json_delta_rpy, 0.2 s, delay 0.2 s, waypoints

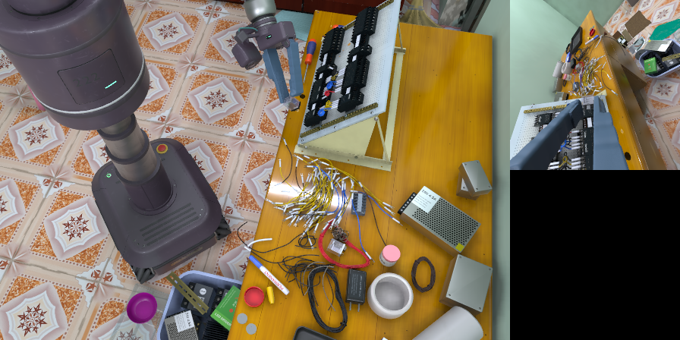R 302 423 113, 82 -18 -54, -55 -50 -67, 26. Camera 926 -5 1076, -43 22 -87, 51 86 -4

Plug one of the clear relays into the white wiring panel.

{"arm": {"position": {"x": 3.6, "y": 9.0, "z": -8.9}, "rotation": {"roll": 0.1, "pitch": 0.4, "yaw": 0.4}, "grip": 0.00}}
